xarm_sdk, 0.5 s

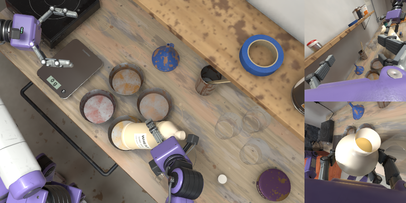R 473 -270 1126, 32 62 -72, -5 -75 -66, 86. L 483 73 1276, 62 -79 -7, -76 -57 -31, 128. Camera 261 -382 2148, 26 18 -95, 68 -73 4
right.set_servo_cartesian([473.4, -269.9, 1126.4, -137.2, -12.1, -14.8])
right.set_gripper_position(568)
left.set_servo_cartesian([482.5, 72.8, 1275.9, -102.9, -71.8, -129.7])
left.set_gripper_position(850)

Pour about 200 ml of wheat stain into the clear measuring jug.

right.set_servo_cartesian([434.8, -257.0, 1095.8, -131.2, -0.8, -20.9])
right.set_gripper_position(504)
left.set_servo_cartesian([481.9, 73.0, 1275.9, -102.9, -71.8, -129.6])
